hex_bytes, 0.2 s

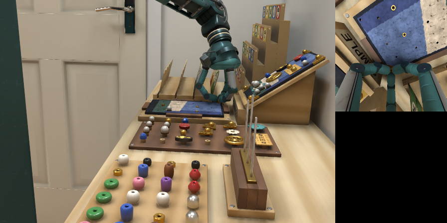R 142 233 933, 0 100 0, -44 0 90, 7, tips 0 -11 136, 10 6 136, -10 6 136. Base. Camera 248, 0 27 96, 100 -2 0

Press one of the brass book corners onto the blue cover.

8057FE81D800800800FFF8008627B07837BE7A487D7C47A4800800800
